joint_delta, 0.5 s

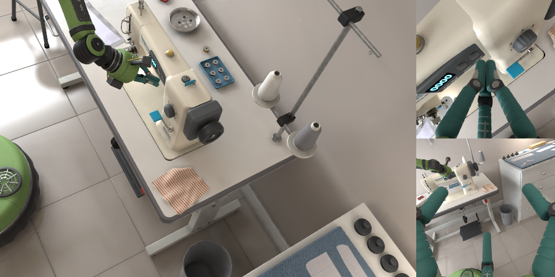R joints 16 24 1 127 -87 69 -53, 436 -67 1165, 30 95 -7, 91 -26 33, 102. L joints 75 104 -102 107 28 -59 -74, 346 689 979, 31 71 -63, 94 -33 9, 2. Torso joints 784. Camera 989 286 2021, -34 37 -86, 51 85 17

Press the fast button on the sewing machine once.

R500500500499500500500500 L497501503480506522485498
